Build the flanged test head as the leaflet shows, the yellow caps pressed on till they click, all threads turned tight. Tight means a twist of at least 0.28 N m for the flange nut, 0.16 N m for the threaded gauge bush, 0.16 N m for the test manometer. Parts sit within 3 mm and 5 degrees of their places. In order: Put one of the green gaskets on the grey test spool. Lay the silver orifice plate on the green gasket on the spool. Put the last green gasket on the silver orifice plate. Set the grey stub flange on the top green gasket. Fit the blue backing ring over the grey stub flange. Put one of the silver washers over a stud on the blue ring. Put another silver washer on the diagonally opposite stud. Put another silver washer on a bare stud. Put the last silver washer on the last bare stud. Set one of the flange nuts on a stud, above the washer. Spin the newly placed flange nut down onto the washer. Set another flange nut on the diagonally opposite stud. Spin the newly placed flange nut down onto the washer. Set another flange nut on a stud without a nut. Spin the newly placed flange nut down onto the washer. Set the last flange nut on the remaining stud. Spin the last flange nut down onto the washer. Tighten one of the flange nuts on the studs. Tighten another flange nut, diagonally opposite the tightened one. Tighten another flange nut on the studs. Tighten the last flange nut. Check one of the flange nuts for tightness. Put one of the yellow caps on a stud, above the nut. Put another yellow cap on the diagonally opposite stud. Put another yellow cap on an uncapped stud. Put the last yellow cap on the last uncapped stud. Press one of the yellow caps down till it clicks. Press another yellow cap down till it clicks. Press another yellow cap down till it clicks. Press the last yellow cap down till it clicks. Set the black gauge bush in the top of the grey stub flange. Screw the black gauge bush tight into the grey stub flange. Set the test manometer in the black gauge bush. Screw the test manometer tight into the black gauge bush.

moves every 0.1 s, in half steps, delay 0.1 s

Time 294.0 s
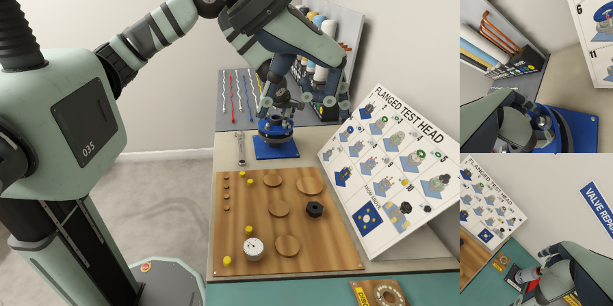C536 R519536321499600500599501488061t513489603i513589604m505537562r491534556e443487282 L543614447500600500447500415015t512480605i513441606m506463562r492466556e485513426

Lt500495500i500506500
Lt500495500i500506500
Lt500499500i501506500
Lt500498499i500503499
Lt502484495i503516494m500501499r500500499
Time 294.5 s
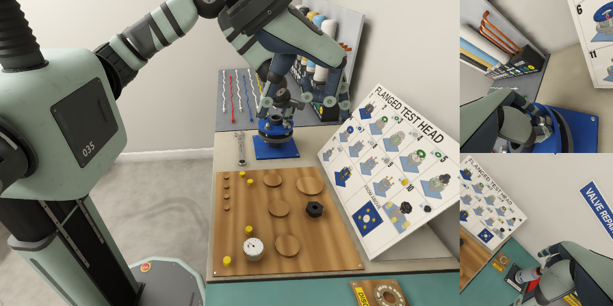C536 R519536321499600500599501488061t513489603i513589604m505537562r491534556e443487282 L543614447500600500447500415008t512476605i513448606m506463562r492466556e485513426

Lt503471487i505527486m500500497r500500497
L496498499500504500500t505463481i507534480
L497498497500520500500m500500497
L498498499500538500500m500500497r500500498
L498498499500548500500i507533480r500500498
L498498499501550498500m500500497r500500498
